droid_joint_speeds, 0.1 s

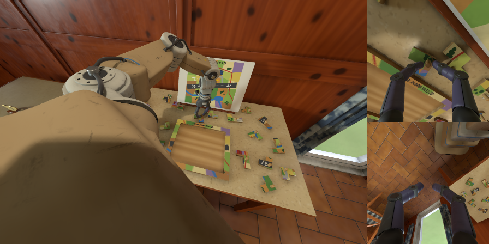R joints 143 50 -121 121 -84 32 64, 320 -342 318, 0 0 -100, 0 100 0, 18, tips 0 -17 146, 0 17 147. L joints 86 46 -118 65 -59 10 -70, 423 460 28, 0 0 -100, 100 -4 0, 17, tips 0 18 146, 0 -16 146. Torso joints 530. Base. Head 59 51. Camera 58 66 614, 32 54 -78, 86 -51 0

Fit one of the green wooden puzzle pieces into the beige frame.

[0.00, 0.00, 0.00, 0.00, 0.00, 0.00, 0.00, 0.86, 0.000, 0.000, 0.000, 0.000, 0.000, 0.000, 0.00, 0.00, 0.00, 0.00, 0.00, 0.00, 0.00, 0.90, 0.000, -0.046, 0.004, 0.000, 0.043, -0.001, 0.000, 0.000, 0.000, 0.00, 0.00, 0.00]
